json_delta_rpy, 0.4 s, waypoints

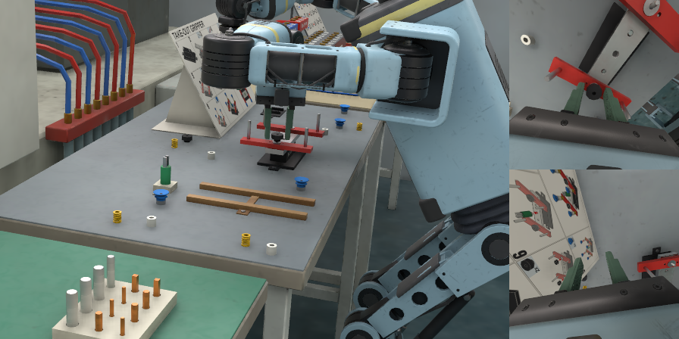R 541 -178 134, 0 0 -100, -100 -1 0, 42. L 352 51 84, 0 0 -100, -95 -31 0, 36. Base. Camera -25 1723 581, 23 -92 -32, -96 -27 6

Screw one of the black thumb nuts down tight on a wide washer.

{"right": {"position": {"x": 0.0, "y": 0.1, "z": -0.2}}, "left": {"position": {"x": -0.1, "y": 0.4, "z": -0.2}, "rotation": {"roll": 0.0, "pitch": 0.0, "yaw": 51.2}}, "base": {"forward": -0.1, "left": 0.0, "turn_left": 0.0}}
